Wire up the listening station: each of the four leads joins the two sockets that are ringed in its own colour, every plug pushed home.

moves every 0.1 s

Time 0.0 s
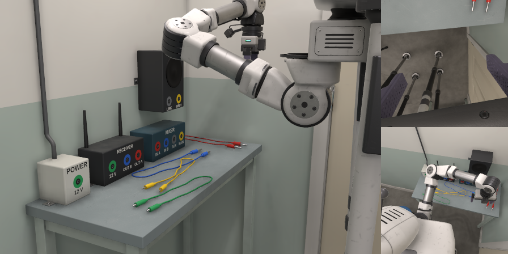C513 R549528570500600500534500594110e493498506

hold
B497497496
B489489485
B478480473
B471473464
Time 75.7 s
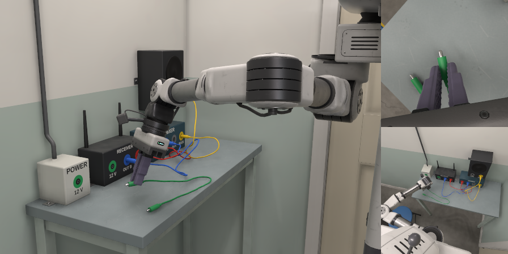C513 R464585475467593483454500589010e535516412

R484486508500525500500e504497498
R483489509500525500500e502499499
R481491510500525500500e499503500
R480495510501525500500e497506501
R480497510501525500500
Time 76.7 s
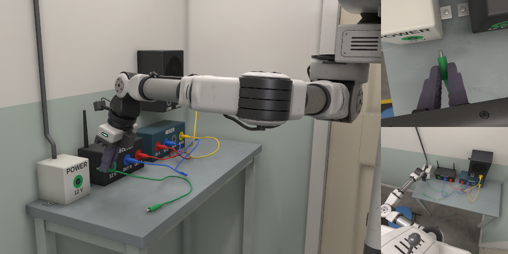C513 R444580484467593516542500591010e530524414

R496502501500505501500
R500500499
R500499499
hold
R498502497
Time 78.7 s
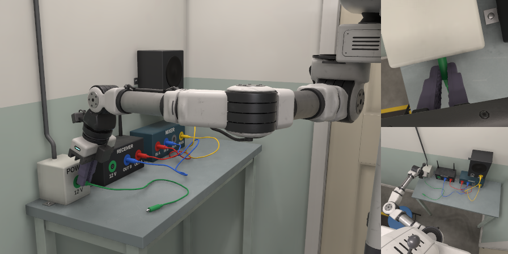C513 R432587477468593517546500589010e525530418

R498500501501500502500
R499499501
hold
R498499501500500501500
hold
R498499501500500501526
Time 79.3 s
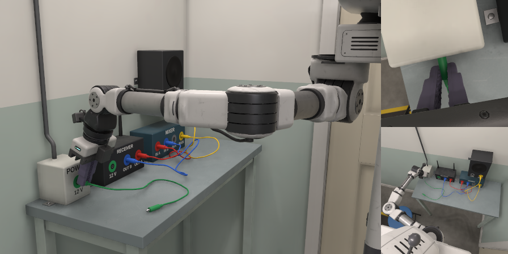C513 R432587477467593517546500589010e526530417

hold
hold
hold
hold
R500500500
R502497499
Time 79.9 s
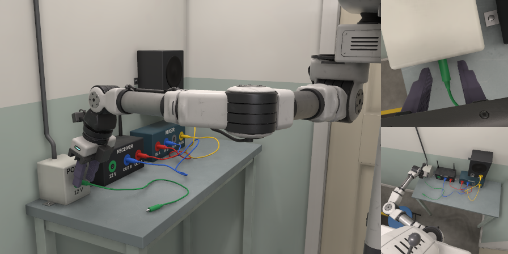C513 R431587478467593517546500589036e526530417

R506487497500499500500e505489496
R513477495500495500500e509482493
R523476493500485500500e516480488
R531481492500476500500e520476487
R535488491500473500500e520478488
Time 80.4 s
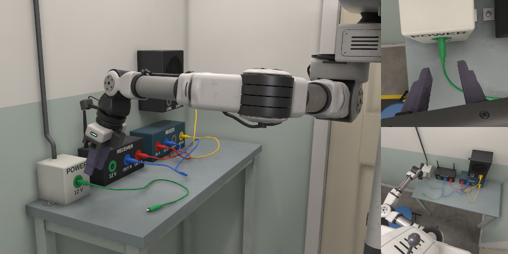C513 R439578475464593512532500595036e532521413

R538494492500473500500e519480490
R539499493500472499500e517482492
R540502494500472499500e514486494
R539504495500472500500e511488496
R539505496500472500500e509489497
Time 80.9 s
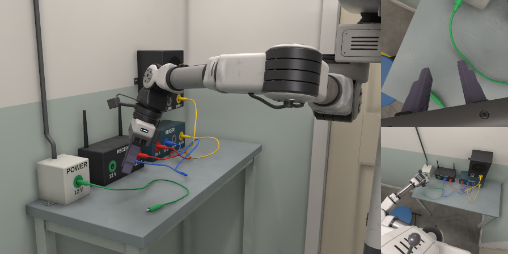C513 R461576471463592491476500597036e541512408

R539507496500472499500e506490499
R539509496500472499500e503494500
R536513497500474500500e501497500
R530515498500479500500e499501500
R517510499500488499500e498500501
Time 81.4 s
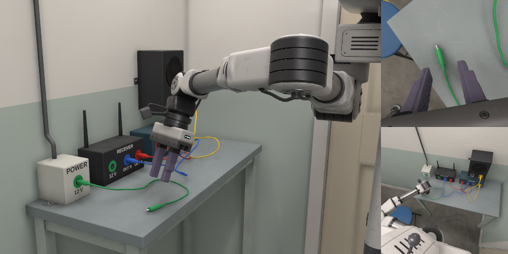C513 R481582469471592475434500575036e543509408

hold
R500500500
R500500500500500500500
hold
hold
R495515495500500500488
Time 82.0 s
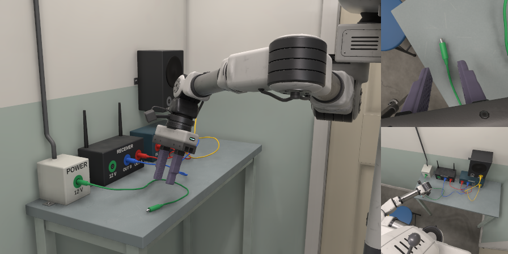C513 R482583469473593474431500573036e543509408

R490529491
R490530491
R493524494e496511500
R495517495500499501500
R497512496
